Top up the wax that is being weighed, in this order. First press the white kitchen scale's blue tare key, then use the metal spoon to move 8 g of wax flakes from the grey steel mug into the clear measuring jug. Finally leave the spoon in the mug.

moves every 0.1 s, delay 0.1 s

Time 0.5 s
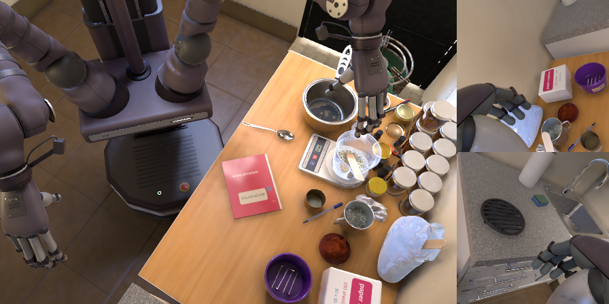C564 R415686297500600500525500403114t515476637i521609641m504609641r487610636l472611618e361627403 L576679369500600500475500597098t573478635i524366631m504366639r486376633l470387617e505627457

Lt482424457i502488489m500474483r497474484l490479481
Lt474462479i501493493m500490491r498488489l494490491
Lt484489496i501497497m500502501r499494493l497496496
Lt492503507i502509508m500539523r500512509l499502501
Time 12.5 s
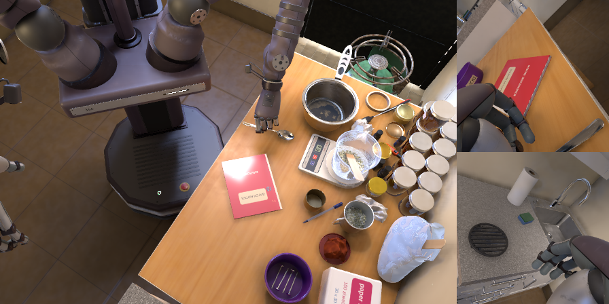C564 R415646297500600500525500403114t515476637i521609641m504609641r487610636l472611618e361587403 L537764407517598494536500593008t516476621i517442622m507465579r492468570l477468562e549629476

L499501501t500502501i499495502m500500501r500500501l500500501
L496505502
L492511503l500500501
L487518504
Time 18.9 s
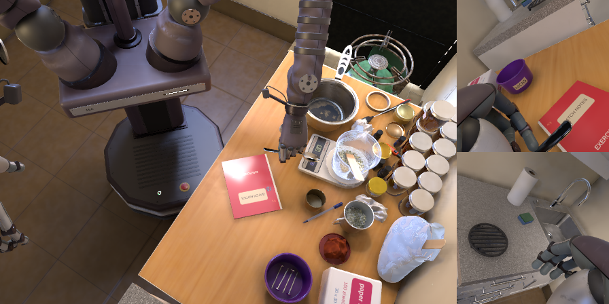C564 R415646297500600500525500403114t515476637i521609641m504609641r487610636l472611618e361587403 L547742363490599490502510599000t517469622i517451623m507463570r491465561l478466555e548617448

L529469431500482516500
L533470432500481517500
L537472433500480517500
L542474434500478518500
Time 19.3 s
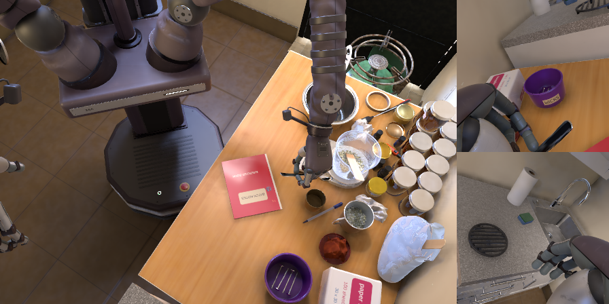C564 R415646297500600500525500403114t515476637i521609641m504609641r487610636l472611618e361587403 L556732340473595487479508597000t517469622i517451623m507464568r491465560l477465554e545616431

L546477437501477518500
L550480439501476518500
L553482442501475518500m499500501
L552484446501475517500r500501501l501501501
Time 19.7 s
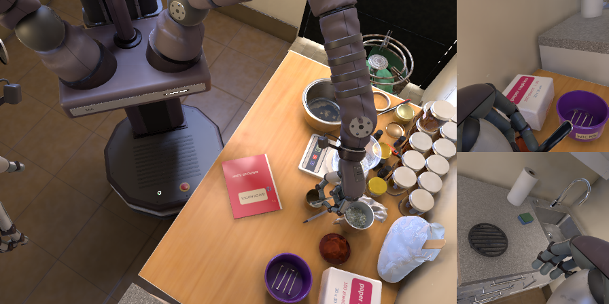C564 R415646297500600500525500403114t515476637i521609641m504609641r487610636l472611618e361587403 L572725319457588479453499588000t517469622i517451623m507464569r491465560l477465554e544622414

L545487455501478514500m500500502r500501502
L534490467501483510500m500500502l500501502
L520494482500489506500m500500503r500501502
hold
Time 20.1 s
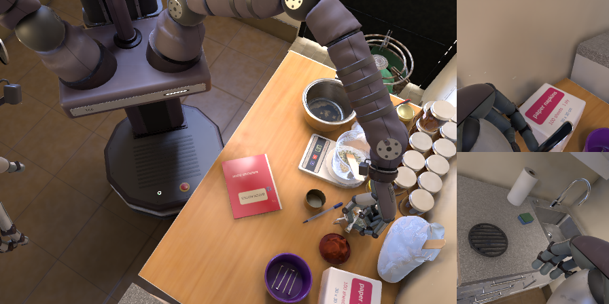C564 R416646297500600500525500403114t515476637i521609641m504609641r487610636l472611618e361587403 L584721306451582471437489577000t517469622i517451623m507464571r491466562l477467556e543631403

Lm500500501
L500498500m500500498r500499498l500499499
Lm500499498l500499498
L499499500m500499498r500499498
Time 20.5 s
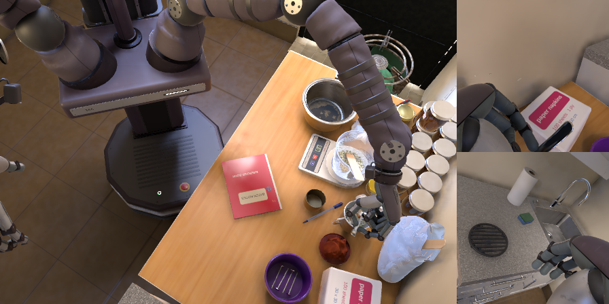C564 R415646297500600500525500403114t515476637i521609641m504609641r487610636l472611618e361587403 L585721305451581469435489576000t517469622i517451623m507464570r491466561l477466555e543631403

L499504501500499499500
L500511501501498499500
L502521502502497498500
L504530502503496498500
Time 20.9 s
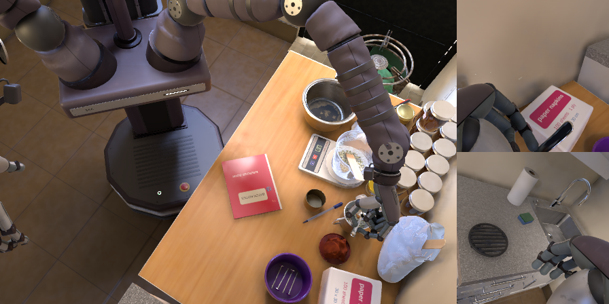C564 R415646297500600500525500403114t515476637i521609641m504609641r487610636l472611618e361587403 L585724305452582469434489574000t517469622i517451623m507463569r491465561l477466554e543632402

L505534503503496497500
L505533503503496497500
L504529504
L503527504503498497500
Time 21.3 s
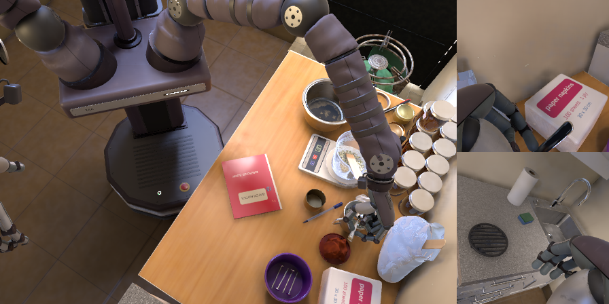C564 R416646297500600500525500403114t515476637i521609641m504609641r487610636l472611618e361587403 L587736306455584470431489571000t517469622i517451623m507463569r491465561l477466554e544637399

L503525505
L502523504503499497500
L502519504
L501514504502500498500
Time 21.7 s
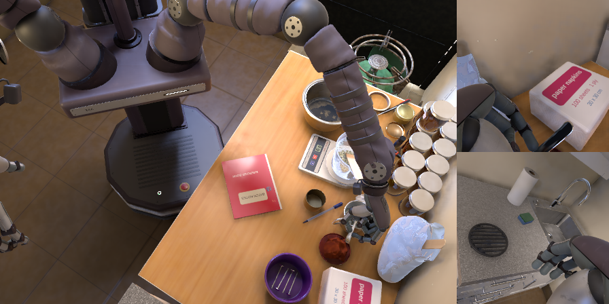C564 R415646297500600500525500403114t515476637i521609641m504609641r487610636l472611618e361587403 L588744307458586472430488570000t517469622i517451623m507463569r491465561l477466554e545642397

L501508503
hold
hold
hold
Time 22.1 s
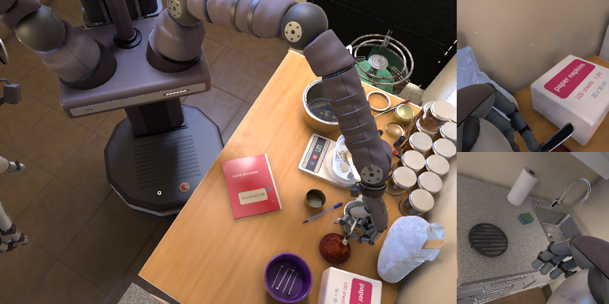C564 R415646297500600500525500403114t515476637i521609641m504609641r487610636l472611618e361587403 L589747308459587473430488570000t517469622i517451623m507463569r491465561l477466554e545643396

L499499501
hold
hold
hold
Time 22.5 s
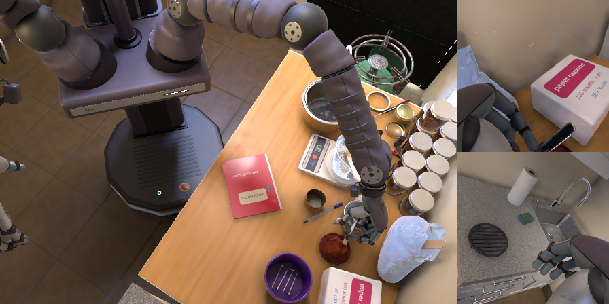C564 R415646297500600500525500403114t515476637i521609641m504609641r487610636l472611618e361587403 L589747308459587473430488570000t517469622i517451623m507463569r491465561l477466554e545643396

hold
Lt500496498i501503498m500500499r500500499
Lt500498499i500501499
Lt500501500i500499500m500500501r500500501
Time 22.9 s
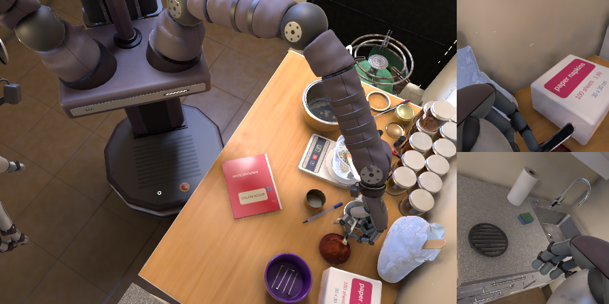C564 R415646297500600500525500403114t515476637i521609641m504609641r487610636l472611618e361587403 L589747308459587473430488570000t517469622i517450623m507463568r491465560l477466554e545643396

Lt500503500i500497500m500500501r500500501
Lt499505500i499495500
Lt498511501i498488500m500500503r500501503l500501503
Lt499507500m500501506r500502506l500502505
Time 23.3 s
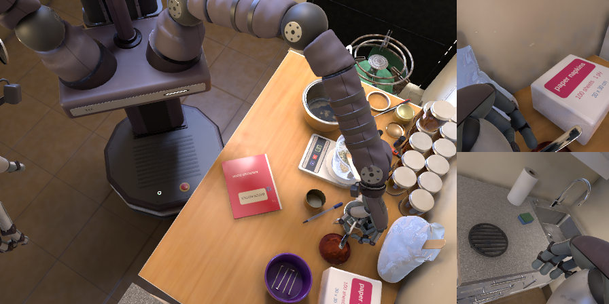C564 R415646297500600500525500403114t515476637i521609641m504609641r487610636l472611618e361587403 L589747308459587473430488570007t516475622i516444623m507463570r491466562l477466555e545643396

Lm500501507r500502506l500501505
Lm500501506r501501505l501501504
L501496502m500501504l501501503
L503491503r500500502
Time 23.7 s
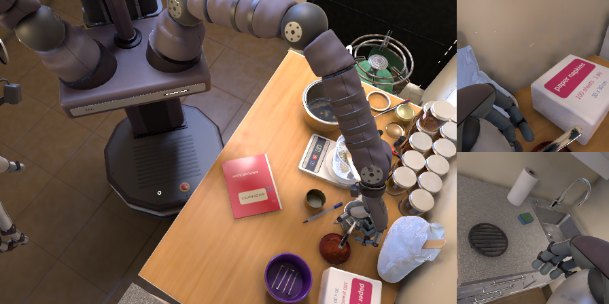C564 R415646297500600500525500403114t515476637i521609641m504609641r487610636l472611618e361587403 L589747308459587473430488570013t516479622i516437623m507465578r491468569l478468561e545643397

L506483505m500500501l500500501
L509476507
L510471508
L510468508
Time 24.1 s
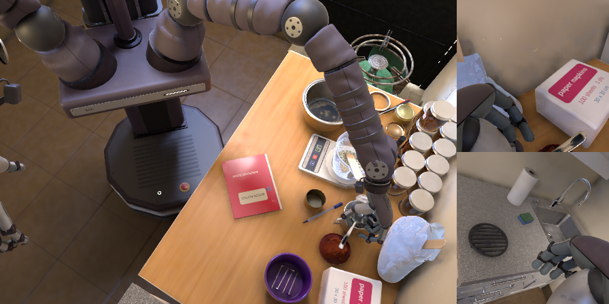C564 R415646297500600500525500403114t515476637i521609641m504609641r487610636l472611618e361587403 L592740309459587473430488570013t516479622i516437623m507465579r491468570l478468562e545639398

L506470506
L503473503
L500481501
L499488501
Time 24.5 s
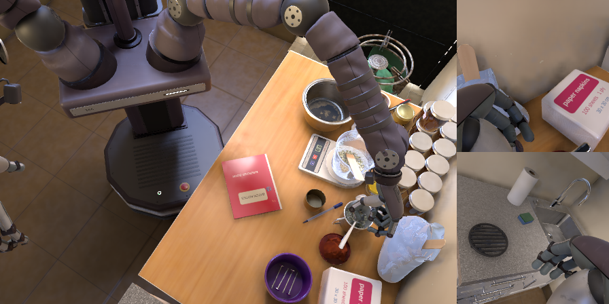C564 R415646297500600500525500403114t515476637i521609641m504609641r487610636l472611618e361587403 L594732311459587473430488570013t516479622i516437623m507465579r491468570l478468562e544635400

hold
hold
hold
hold
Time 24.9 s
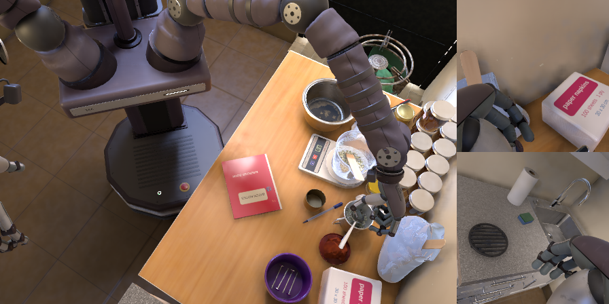C564 R415646297500600500525500403114t515476637i521609641m504609641r487610636l472611618e361587403 L594731311459587473430488570013t516479622i516437623m507465579r491468570l478468562e543634400

hold
hold
L499498501m500500501
hold
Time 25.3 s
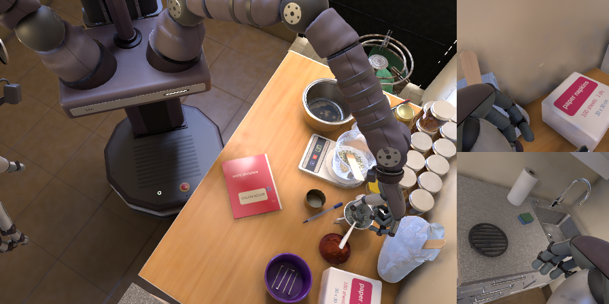C564 R415646297500600500525500403114t515476637i521609641m504609641r487610636l472611618e361587403 L594731311459587473430488570013t516479622i516437623m507465580r491468570l478468562e543634400

hold
hold
hold
hold
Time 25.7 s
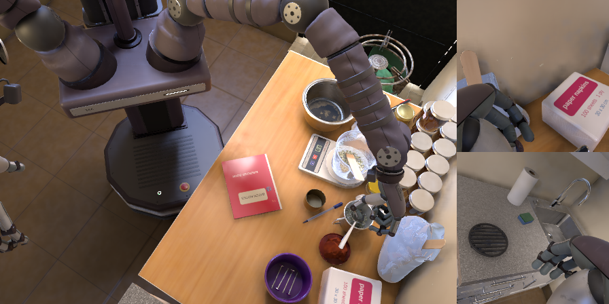C564 R415646297500600500525500403114t515476637i521609641m504609641r487610636l472611618e361587403 L594731311459587473430488570013t516479622i516437623m507465580r491468570l478468562e543634400

hold
hold
hold
hold
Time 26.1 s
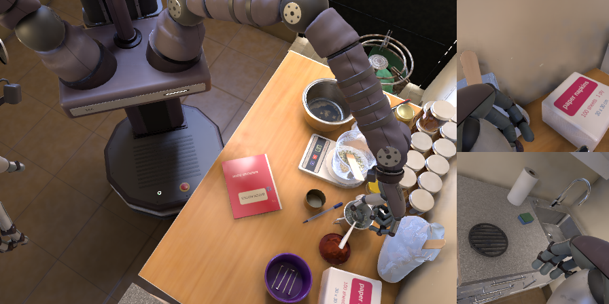C564 R415646297500600500525500403114t515476637i521609641m504609641r487610636l472611618e361587403 L594731311459587473430488570013t516479622i516437623m507465580r491468570l478468562e543634400

hold
hold
hold
Lt500503504i500495505m499500505
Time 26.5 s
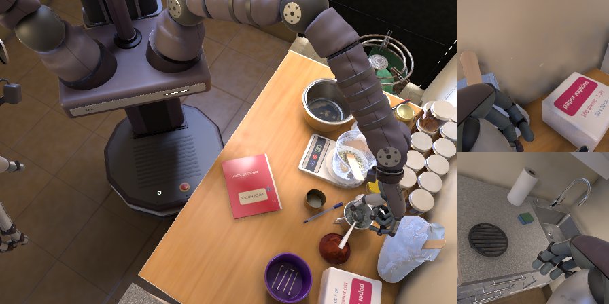C564 R415646297500600500525500403114t515476637i521609641m504609641r487610636l472611618e361587403 L594731311459587473430488570013t516479622i516437623m507465580r491468570l478468562e543634400

Lt501514514i501482513m498493526
Lt502532517i502470515m498468549
Lt500539510i504465511m500442551
Li505474504m501437530
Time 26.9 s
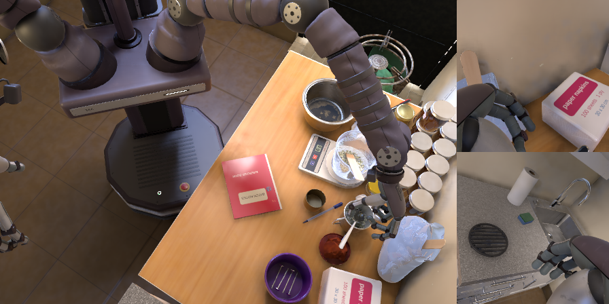C564 R415646297500600500525500403114t515476637i521609641m504609641r487610636l472611618e361587403 L594731311459587473430488570077t517511640i518405640m505434632r491468570l478468562e543634400

Li505486500
Lt499504499i504495500m501481500
Lt499503499
Li501500500
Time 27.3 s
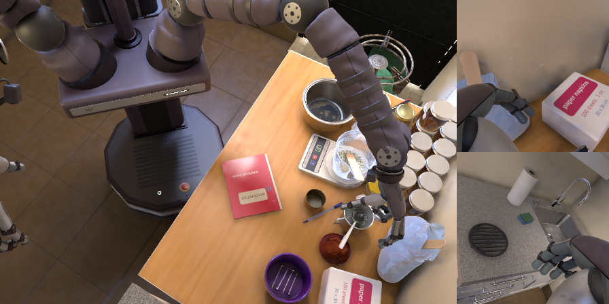C564 R415646297500600500525500403114t515476637i521609641m504609641r487610636l472611618e361587403 L594731311459587473430488570114t515524638i523390641m506391641r491468570l478468562e543634400

hold
hold
L498498500500499501500t500499501i500501500m500501500
L495495499499494504500t500489502i500512500m500512499
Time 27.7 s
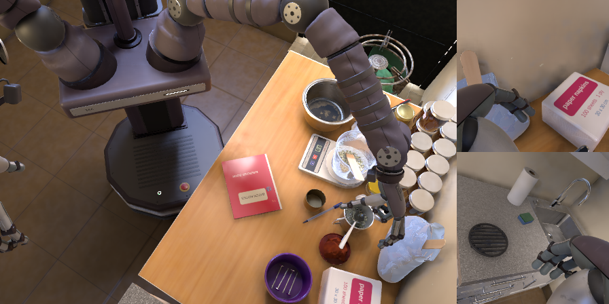C564 R415646297500600500525500403114t515476637i521609641m504609641r487610636l472611618e361587403 L594731311458587473430488570114t515525637i524391641m506391641r491468570l478468562e543634400

L491491497497488508500i500512500
L485485495495480513500t500486501i500512500m500512500
L480482493493473518500t500486500i500512500m500512500
L478482494491468521500t500487500i500512500m500512500
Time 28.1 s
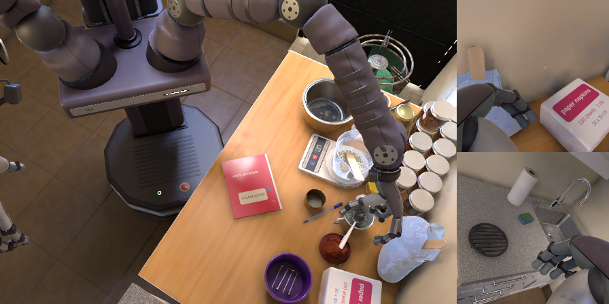C564 R416646297500600500525500403114t515476637i521609641m504609641r487610636l472611618e361587403 L590727309454580461420481556085t515507640i523408641m506407640r491468570l478468562e541629401

L478485495490467523500t500488500i500512500m500512500
L480488497490467523500t500489500i500512500m500512500
L481491497490467524500t500490500i500512500m500512500
L482494498490468524500t500492500i500512500m500512500
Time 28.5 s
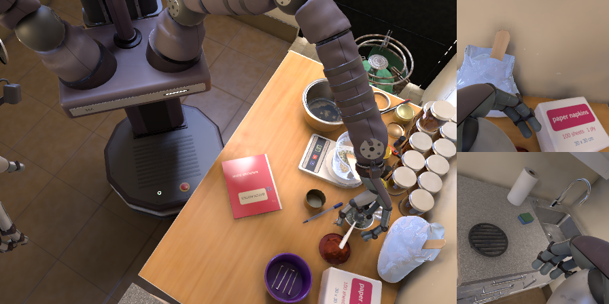C564 R415646297500600500525500403114t515476637i521609641m504609641r487610636l472611618e361587403 L583722305455561435411463526053t515492639i523424641m506424640r491468570l478468562e537622403

L482497499489468525500t500495500i500512500m500512500
L483499500488468525500t500496500i500505500m500510500
L484501501488468525500t500495500i500505500m500505500
L484503501487469525500t500493500i500503500m500502500
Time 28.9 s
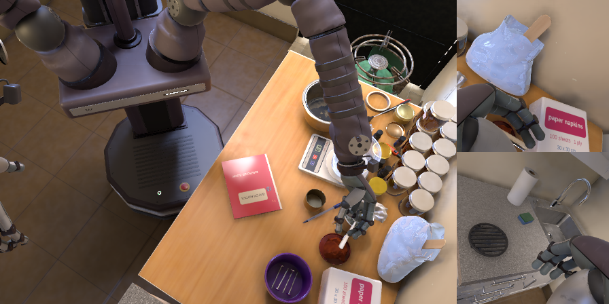C564 R415646297500600500525500403114t515476637i521609641m504609641r487610636l472611618e361587403 L578720304469540414420440501035t515485640i524434641m506437640r491468570l478468562e537620406

L484507502487470525500t500502500i500502500m500501500
L485509503487470525500t500493498i499507498m500506498r500500499l500500499e539529538
L487510503486470525500t500496500i500501500m500501500r500500501l500500501e540537537
L488509503485470525500t500490499i500503499m500503499r500500499l500500499
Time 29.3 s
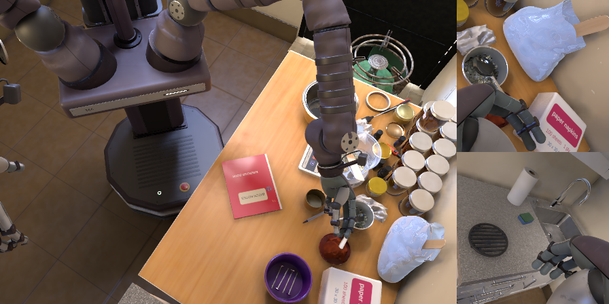C564 R415646297500600500525500403114t515476637i521609641m504609641r487610636l472611618e361587403 L575723304493521403443419486024t515479639i523440640m506441639r491468569l478468562e548627417

L489510503484470525500t500499501i501497501m500497501r500500501l500500501
L491512503483471524500
L492515504482471524500
L493518505482471525500
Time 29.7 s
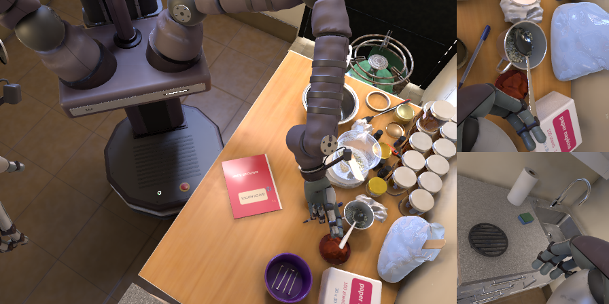C564 R415646297500600500525500403114t515476637i521609641m504609641r487610636l472611618e361587403 L573726305523506403473405488025t515478640i524438641m506438640r491468570l478468563e558643425

L493520506482471525500
L495523507481471525500
L497526508481472525500
L499530509480472525500
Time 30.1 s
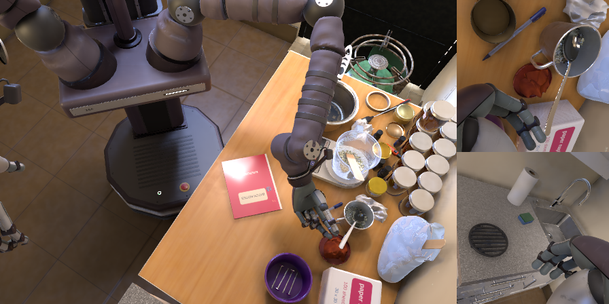C564 R415646297500600500525500403114t515476637i521609641m504609641r487610636l472611618e361587403 L574734307553498415503400504025t515478640i524438641m506438640r491468570l478468563e563663428

L501531510480473524500
L502529510483477521500
L502523508486482516500
L501514506491489510500
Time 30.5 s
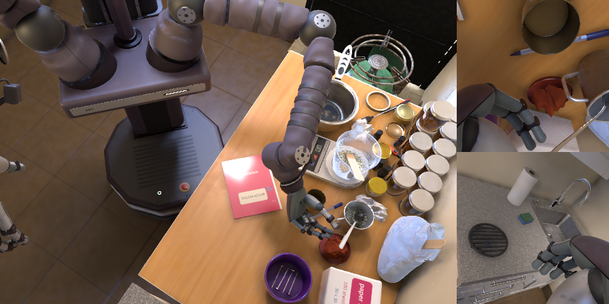C564 R415646297500600500525500403114t515476637i521609641m504609641r487610636l472611618e361587403 L576743311574499433523407528025t515478640i524438641m506438640r491468570l478468563e564682432

L500507503
hold
hold
hold
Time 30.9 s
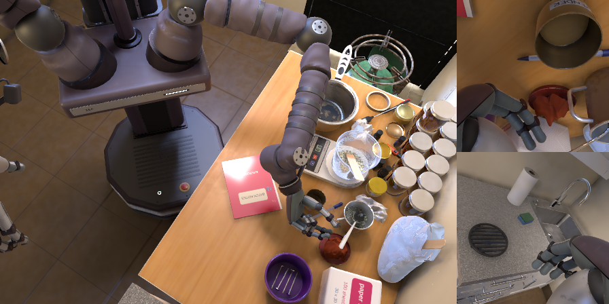C564 R415646297500600500525500403114t515476637i521609641m504609641r487610636l472611618e361587403 L576746312578500437526409533025t515478640i524438641m506438640r491468570l478468563e563686433

hold
hold
hold
hold
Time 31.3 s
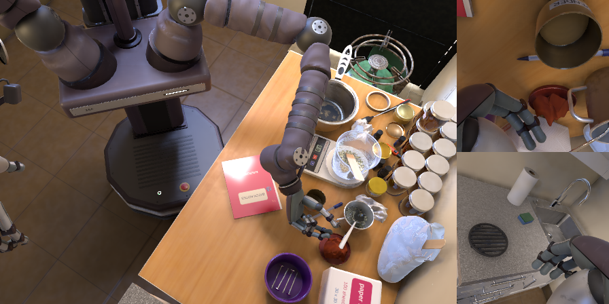C564 R415646297500600500525500403114t515476637i521609641m504609641r487610636l472611618e361587403 L576746312578500437526409532025t515478640i524438641m506438640r491468570l478468563e563686433

hold
hold
hold
hold
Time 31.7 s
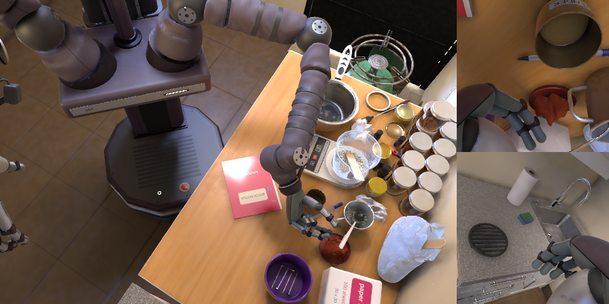C564 R415646297500600500525500403114t515476637i521609641m504609641r487610636l472611618e361587403 L576746312577500437526409532025t515478640i524438641m506438640r491468570l478468563e563686433

hold
hold
hold
hold
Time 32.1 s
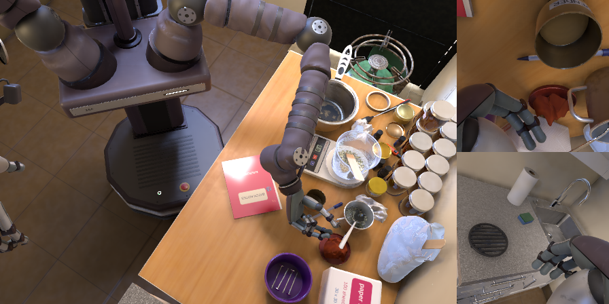C564 R415646297500600500525500403114t515476637i521609641m504609641r487610636l472611618e361587403 L576746312577500437526409532025t515478640i524438641m506438640r491468570l478468563e563686433

L502499498
L506499494
L512500489501501499500
L517500486
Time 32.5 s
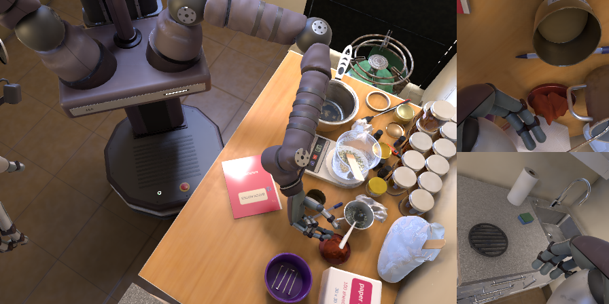C564 R415646297500600500525500403114t515476637i521609641m504609641r487610636l472611618e361587403 L578746310577499437526409532025t515478640i524438641m506438640r491468570l478468563e563685431

L517500486
L515499488
L511499491
L508499494
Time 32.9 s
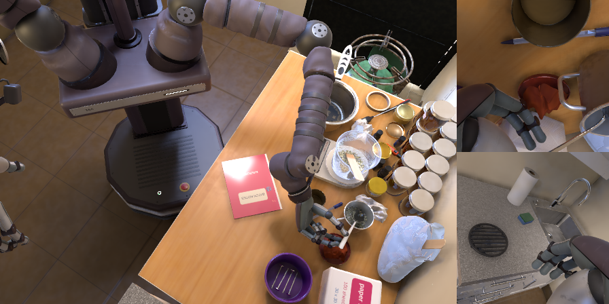C564 R415646297500600500525500403114t515476637i521609641m504609641r487610636l472611618e361587403 L583746306577500436525409531025t515478640i524438641m506438640r491468570l478468563e563684428

hold
hold
hold
Lt500495500i500505500m500505500
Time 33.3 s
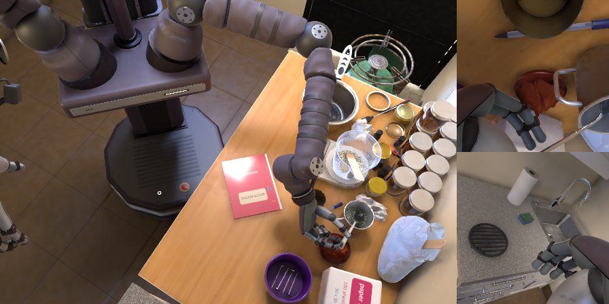C564 R415646297500600500525500403114t515476637i521609641m504609641r487610636l472611618e361587403 L584746305577500436525409531025t515478640i524438641m506438640r491468570l478468563e562684427

hold
Lt500495500i500505500m500505500
Lt500496500i500505500m500505500
Lt499496500i500505500m500505500
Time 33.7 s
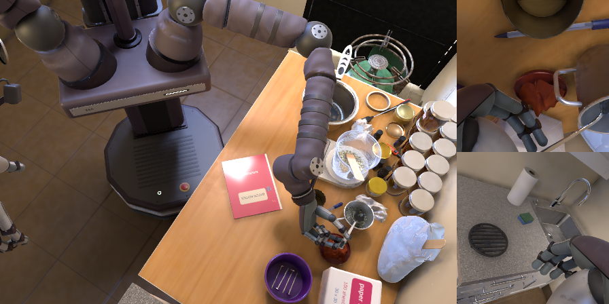C564 R415646297500600500525500403114t515476637i521609641m504609641r487610636l472611618e361587403 L584746305577500436525409531013t516472640i524444641m506444640r491468570l478468563e562684427

Lt499496500i500506500m500505500
Lt500496500i500506500m500505500
Lt500496500i500506500m500505500
Lt500496500i500505500m500505500
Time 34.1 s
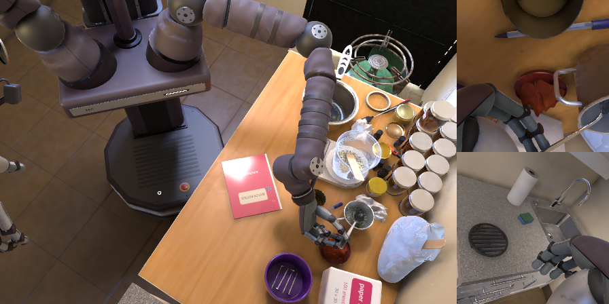C564 R415646297500600500525500403114t515476637i521609641m504609641r487610636l472611618e361587403 L584746305577500436526409531001t515467640i524451641m506451641r491468570l478468563e562684427

Lt500499500i499501500m500500499
Lt501493498i498503498m500502498r500500498l500500499
Lt501486495i498506496m500505496r500500496l500500497
Lt502482493i498509495m500508496
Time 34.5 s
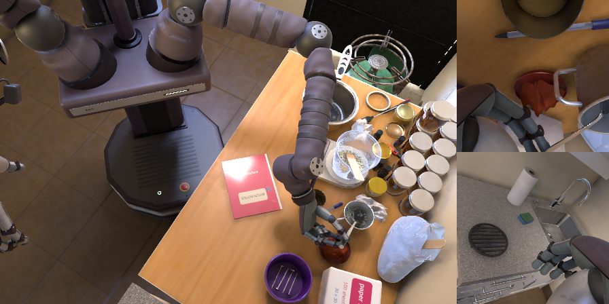C564 R415646297500600500525500403114t515476637i521609641m504609641r487610636l472611618e361587403 L584746305577500436526409531000t515465639i524452641m506452640r491468568l478468562e562684427

Lr500500496l500500497
Li497509496m499508496r500499496l500500497
Ll500499497
Lr500499497l500499497
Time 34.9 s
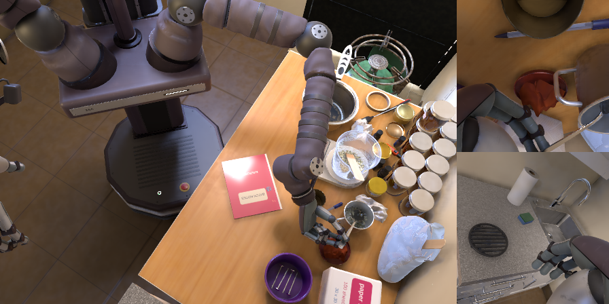C564 R415646297500600500525500403114t515476637i521609641m504609641r487610636l472611618e361587403 L584746305577500436526409531000t515465639i523453640m506452640r491467563l478468557e562684427

Lr500499497l500499497
hold
Lr500499497l500499497
hold
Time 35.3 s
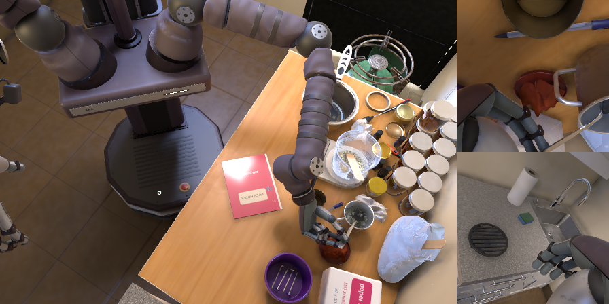C564 R415646297500600500525500403114t515476637i521609641m504609641r487610636l472611618e361587403 L584746305577500436526409531000t515465639i523453640m506452640r491465560l478467554e562684427

hold
Lr500498499l499499499
hold
hold
